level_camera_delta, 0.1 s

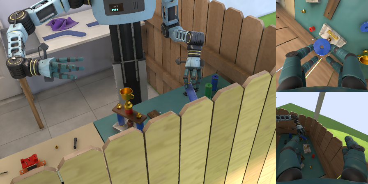R -270 538 843, 100 7 -2, 0 -35 -94, 112, tips 19 -66 131, 19 66 131, -19 66 131, -19 -66 131. L 196 796 1024, -11 81 -57, 47 55 69, 33, tips 19 24 131, 19 -25 131, -19 -18 130, -19 19 130. Base. Camera 1035, -5 62 78, 100 8 0

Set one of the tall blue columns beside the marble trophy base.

R500500500500500500500 L519491487507457545484t500492498i500513496m500506498r500494498 B500500500
